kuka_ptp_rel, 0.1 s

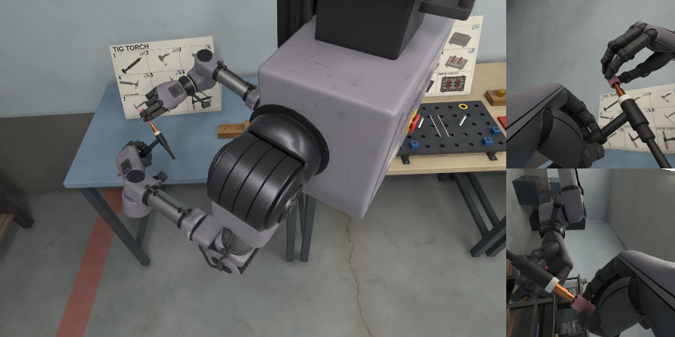R joints 26 -4 84 77 -76 -117, 617 -5 1141, 65 61 -45, -40 78 48, 13, tips 15 33 124, 22 60 125, 5 60 125, -12 43 56, -28 40 51. L joints 11 -3 87 71 -41 -44, 603 61 1051, 41 -70 -58, -74 12 -66, 14, tips 15 -31 124, 22 -60 126, 5 -60 125, -12 -59 122, -30 -55 109. Torso joints 642. Base. Camera -118 420 1803, 40 -49 -78, -83 -56 -7

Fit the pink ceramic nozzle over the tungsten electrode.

R: PTP_REL {A1 -1.06, A2 -0.15, A3 0.92, A4 0.21, A5 0.72, A6 -1.47}
R: GRIP(0.0)
L: GRIP(0.0)
